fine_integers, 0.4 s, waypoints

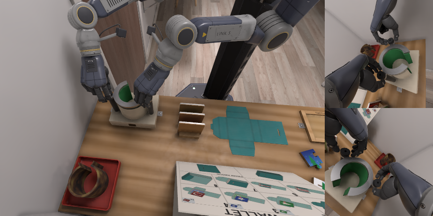R 615 -126 169, 0 0 -100, 62 79 0, 30, tips 15 24 124, 23 69 126, 6 70 125, -10 39 65, -21 39 59. L 523 -13 168, 0 0 -100, -99 14 0, 30, tips 15 -25 124, 21 -70 126, 4 -69 125, -13 -70 121, -28 -72 109. Base. Camera 706 260 640, -34 -37 -86, -72 70 -2
61492,-12566,16875,-10218,-29676,0,3032,1532,2411,12444,2329,6919,12554,614,6968,12513,-952,3937,6508,-2139,3920,5885,52267,-1270,16824,-20630,23669,35,3008,1542,-2458,12388,2067,-6984,12552,390,-6948,12514,-1252,-7021,12144,-2766,-7203,10906,0,0,0

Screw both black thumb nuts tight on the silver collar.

61493,-12555,16866,-10615,-29514,-6,952,1637,4467,11845,2229,5858,12256,614,6024,12213,-949,4004,6368,-2142,3918,5756,52235,-1346,16760,-20313,23944,44,1008,1644,-4586,11787,2066,-5818,12253,390,-6403,12313,-1252,-6621,12143,-2766,-6803,10906,23,-5,-2
